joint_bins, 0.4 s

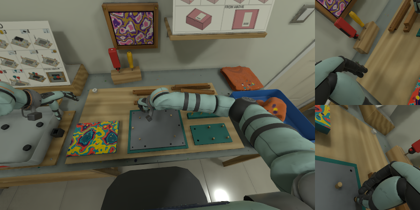R joints 61 32 -68 101 56 -67 58, 467 35 48, 3 3 -100, 70 71 5, 0, tips 13 34 104, 18 46 105, 3 47 105. L joints 80 105 -91 127 81 -37 42, 425 340 168, 0 0 -100, -94 35 0, 81, tips 13 10 103, 18 -89 104, 3 -90 105. Torso joints 257. Base. Camera 127 -5 573, 57 -6 -82, -8 -100 1

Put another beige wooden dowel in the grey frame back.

127 127 128 127 126 129 127 0 127 128 128 128 128 128 128 128 128 128 128 128 128 128 128 128 255 128 128 128 128 128 128 128 128 128 128 128 128 128
